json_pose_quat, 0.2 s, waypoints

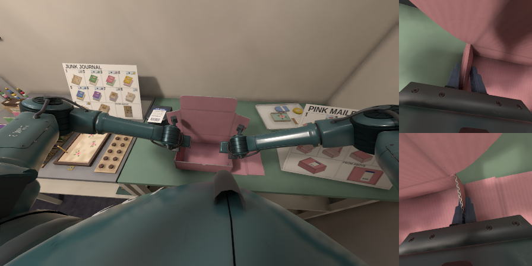R 482 -76 23, 48 3 -88, 5 -100 0, 2. L 466 158 45, 47 2 -88, 4 -100 -1, 23. Base. Head 9 50. Camera 104 12 577, 64 10 -76, 16 -99 0
{"right": {"position": [0.482, -0.076, 0.023], "rotation": [0.007, -0.968, -0.024, -0.249], "gripper": 0.002}, "left": {"position": [0.466, 0.158, 0.045], "rotation": [0.007, -0.970, -0.018, -0.244], "gripper": 0.023}, "base": [0.000, 0.000, 0.000], "head": [0.159, 0.869]}

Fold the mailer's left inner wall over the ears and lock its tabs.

{"right": {"position": [0.482, -0.076, 0.015], "rotation": [0.010, -0.964, -0.030, -0.263], "gripper": 0.000}, "left": {"position": [0.464, 0.156, 0.042], "rotation": [0.060, -0.969, -0.014, -0.241], "gripper": 0.007}}
